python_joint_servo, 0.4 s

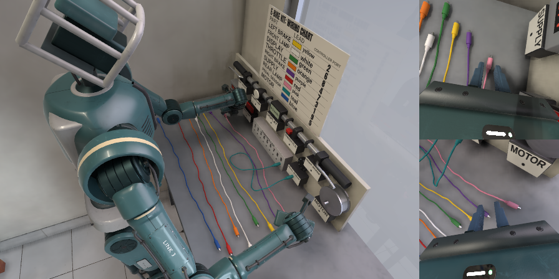R joints 17 42 -15 88 67 -69 -40, 515 -305 59, 38 43 -82, 74 -68 -2, 24. L joints 39 0 -5 56 -32 -97 89, 559 333 41, 0 58 -81, 100 -1 -1, 24. Torso joints 507. Base. Camera 87 -647 908, 26 67 -70, 93 -36 0
right.servo_j([0.302, 0.733, -0.263, 1.538, 1.167, -1.199, -0.705])
right.gripper.move(0.024)
left.servo_j([0.678, 0.008, -0.081, 0.986, -0.564, -1.685, 1.558])
left.gripper.move(0.024)
torso.move(0.507)
base.move(0.000, 0.000, 0.000)

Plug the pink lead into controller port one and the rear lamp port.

right.servo_j([0.244, 0.700, -0.241, 1.651, 0.918, -1.140, -0.293])
